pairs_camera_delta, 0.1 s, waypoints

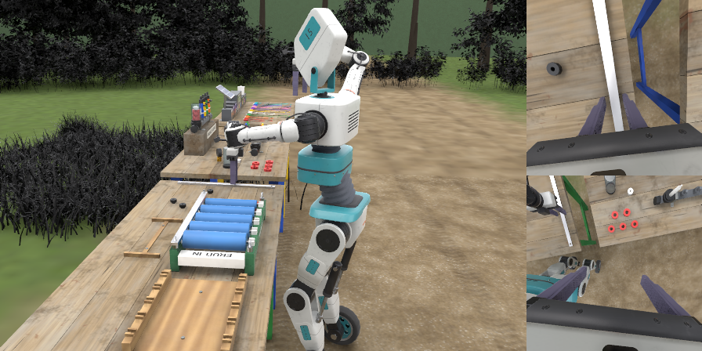R 186 -424 2384, -1 96 29, 41 -26 87, 128. L -141 23 2266, -1 96 29, 11 -29 95, 40. Base. Camera 721, 1 -96 -29

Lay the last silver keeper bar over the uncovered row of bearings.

R: position x=+0 y=+0 z=+0 | L: position x=+1 y=+13 z=+4 rotation rx=+0.1 ry=+0.1 rz=+0.2 | base forward=+0 left=+0 turn_left=+0.0
